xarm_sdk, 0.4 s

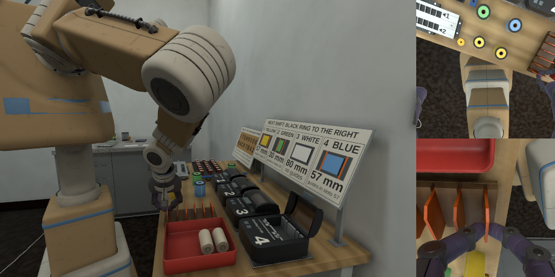R 237 -210 52, 19 40 -90, -91 42 0, 0, tips 0 -7 147, 0 8 148. L 347 -4 363, 0 0 -100, 0 -100 0, 126, tips 0 75 146, 0 -74 147. Base. Camera 46 -743 367, 54 83 -16, 84 -55 -1
right.set_servo_cartesian([236.7, -209.8, 52.3, -179.9, 26.2, -114.8])
right.set_gripper_position(0)
right.move_thumb(0.0, -7.2, 146.8)
right.move_index(0.0, 8.3, 147.6)
left.set_servo_cartesian([346.8, -4.0, 363.3, -179.9, 0.1, 0.0])
left.set_gripper_position(850)
left.move_thumb(0.0, 74.6, 146.0)
left.move_index(0.0, -74.0, 146.6)
base.move(0.0, 0.0, 0.0)

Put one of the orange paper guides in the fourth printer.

right.set_servo_cartesian([244.9, -221.7, 97.1, -180.6, 25.2, -118.1])
right.move_thumb(0.0, 18.8, 129.8)
right.move_index(0.0, -30.2, 120.3)
left.set_servo_cartesian([347.0, -3.8, 363.2, -180.0, 0.0, 0.0])
